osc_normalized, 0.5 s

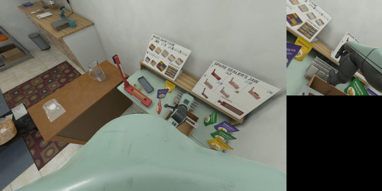R 427 -378 949, 34 -34 -88, 61 -62 48, 33, tips 21 20 132, 21 92 133, 8 53 89, -13 49 80. Camera 97 -8 1644, 51 -6 -86, -12 -99 0

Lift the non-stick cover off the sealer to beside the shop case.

[0.583, 0.365, 0.076, -0.276, -0.277, 0.118, 0.43, 0.000, 0.000, 0.000, 0.000, 0.000, 0.000, 0.000, 0.000, 0.000, 0.000, 0.000, 0.000]
